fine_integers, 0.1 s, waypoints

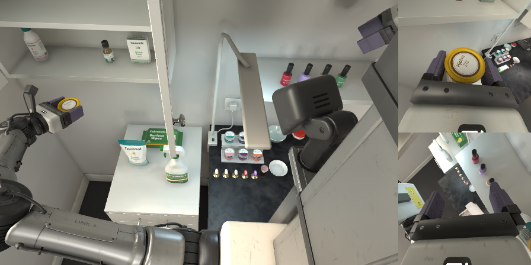R 558 -235 684, 17 62 -76, 91 -40 -12, 94. L 468 640 452, 86 -45 -26, -46 -89 0, 71. Camera -86 199 1059, 61 2 -79, 4 -100 1
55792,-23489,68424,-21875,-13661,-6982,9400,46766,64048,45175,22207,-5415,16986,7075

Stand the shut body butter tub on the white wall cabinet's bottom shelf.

55792,-23491,68410,-21874,-13658,-6981,9400,52825,68518,50853,23911,-2386,18317,6136
